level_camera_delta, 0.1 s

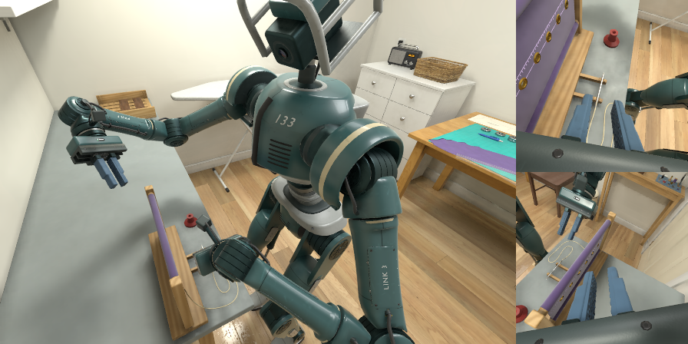R -326 380 452, 57 57 -59, -42 -41 -81, 17. L -103 549 384, -37 72 60, 85 0 52, 26. Base. Camera 685, 2 60 80, 100 -3 0

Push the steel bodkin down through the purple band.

R507527474498483509500 L487542526496504498500 B500500500
